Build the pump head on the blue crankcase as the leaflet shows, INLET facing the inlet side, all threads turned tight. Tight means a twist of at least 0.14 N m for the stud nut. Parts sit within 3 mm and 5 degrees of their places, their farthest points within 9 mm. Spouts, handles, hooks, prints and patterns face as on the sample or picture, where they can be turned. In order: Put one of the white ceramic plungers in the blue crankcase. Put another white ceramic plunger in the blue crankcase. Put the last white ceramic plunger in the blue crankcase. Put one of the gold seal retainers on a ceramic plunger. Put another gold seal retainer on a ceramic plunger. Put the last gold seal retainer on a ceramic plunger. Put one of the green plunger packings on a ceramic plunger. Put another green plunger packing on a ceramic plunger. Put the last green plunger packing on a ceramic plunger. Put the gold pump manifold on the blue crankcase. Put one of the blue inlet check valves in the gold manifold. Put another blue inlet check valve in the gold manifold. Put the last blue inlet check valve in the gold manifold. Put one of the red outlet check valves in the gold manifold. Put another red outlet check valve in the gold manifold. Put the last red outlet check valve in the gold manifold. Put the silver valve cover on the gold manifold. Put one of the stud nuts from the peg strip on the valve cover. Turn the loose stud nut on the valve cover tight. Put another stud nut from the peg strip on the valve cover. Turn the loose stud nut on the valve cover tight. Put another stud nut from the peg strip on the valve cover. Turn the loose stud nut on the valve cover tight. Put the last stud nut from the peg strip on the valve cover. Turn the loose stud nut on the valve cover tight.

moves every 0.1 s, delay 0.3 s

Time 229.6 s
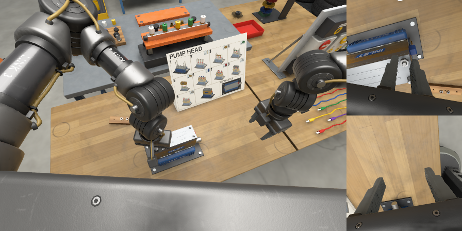C560 R581642313500600500535500406068e632544297 L483644294500600500401500512021e444548332 E503560

L500500500500436500500
L500500500500437500500
L500500500500436500500e500500500
L500500500500436500500
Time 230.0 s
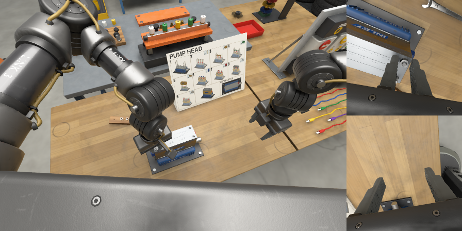C560 R581642313500600500535500406068e632544297 L483644294500600500420500440021e444549332 E503560

L500500500500436500500
L500500499500437500500e500498501
L499500500500436500500
L499499500500436500500
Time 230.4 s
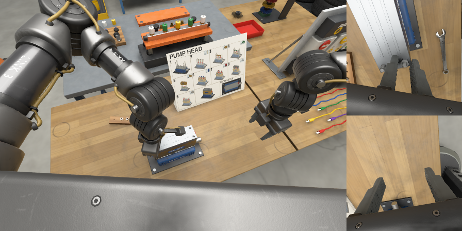C560 R581642313500600500535500406068e632544297 L483644294500600500497500400021e444549332 E503560

L500499500500436500500
L500500500500437500500
L500501500500437500500e502499499
L500500500500436501500
